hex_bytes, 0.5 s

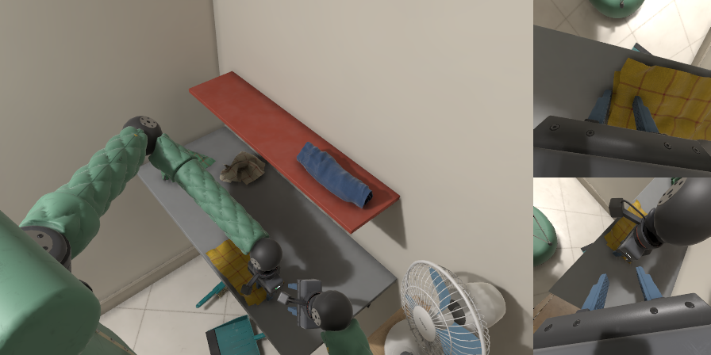R 71 1006 521, -35 76 55, 2 -58 82, 49. L -6 1151 620, -2 100 2, -62 -3 79, 39. Base. Camera 1164, 0 72 69, 100 0 0

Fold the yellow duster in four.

8008008008008008008E57FF8288087E6800803C33800800800
